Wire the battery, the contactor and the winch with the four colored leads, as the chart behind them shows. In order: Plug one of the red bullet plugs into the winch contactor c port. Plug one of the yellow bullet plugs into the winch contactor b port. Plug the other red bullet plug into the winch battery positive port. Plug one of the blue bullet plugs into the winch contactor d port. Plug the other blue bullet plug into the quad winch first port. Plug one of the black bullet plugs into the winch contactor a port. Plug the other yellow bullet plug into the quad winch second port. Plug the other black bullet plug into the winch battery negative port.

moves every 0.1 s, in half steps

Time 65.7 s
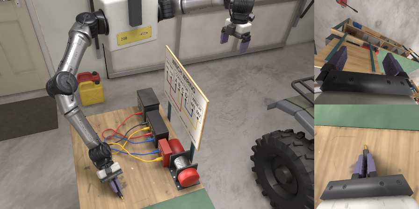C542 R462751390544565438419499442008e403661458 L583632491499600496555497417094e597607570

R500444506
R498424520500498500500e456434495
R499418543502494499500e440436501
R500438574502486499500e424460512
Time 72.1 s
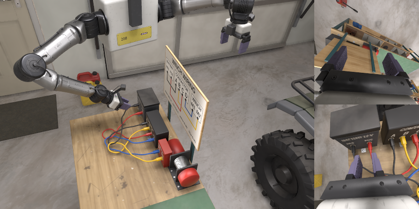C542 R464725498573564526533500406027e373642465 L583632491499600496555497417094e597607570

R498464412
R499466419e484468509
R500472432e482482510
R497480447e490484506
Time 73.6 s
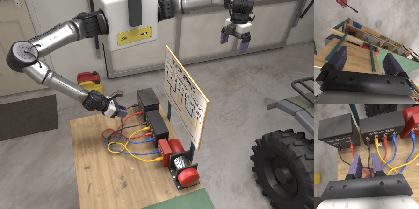C542 R463716476572564526533500406027e369632467 L583632491499600496555497417094e597607570

done
